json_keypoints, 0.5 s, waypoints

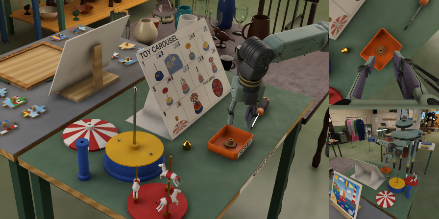R 545 17 115, 16 -14 -98, -65 -76 0, 45. Base. Camera -20 1034 835, 55 -65 -52, -74 -67 4
{"arm": {"points": [526.7, 33.6, 232.8, 566.5, 41.7, 115.4, 524.2, -7.6, 115.6]}, "base": [0.0, 0.0, 0.000]}

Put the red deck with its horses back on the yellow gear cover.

{"arm": {"points": [441.1, 188.0, 200.9, 505.1, 204.3, 95.5, 487.4, 141.7, 95.2]}}
